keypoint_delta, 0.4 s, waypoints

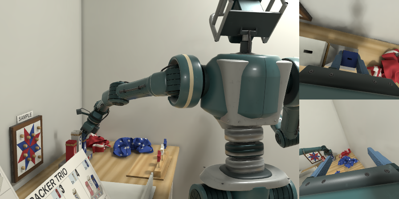R 359 217 1661, -91 7 41, 42 10 90, 110. L -333 483 1544, -51 85 8, 16 1 99, 38. Base. Camera 582, 1 17 99, 100 -3 0

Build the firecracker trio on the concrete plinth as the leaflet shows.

R500500500 L500500500504500516499500486 B500500500
